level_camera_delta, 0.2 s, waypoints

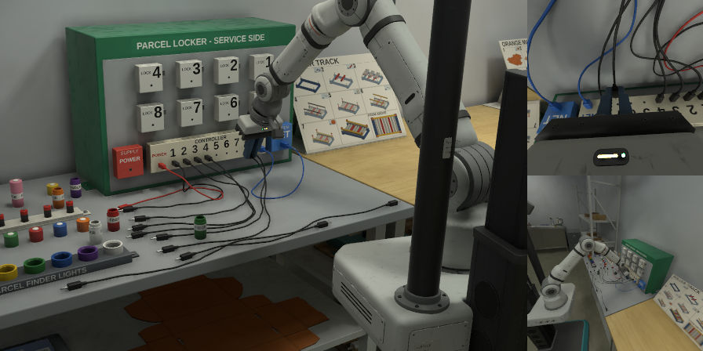R -27 532 1724, -24 89 39, -85 0 -53, 11. Base. Camera 618, 1 33 95, 100 -2 0

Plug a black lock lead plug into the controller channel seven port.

R490504514500499500489
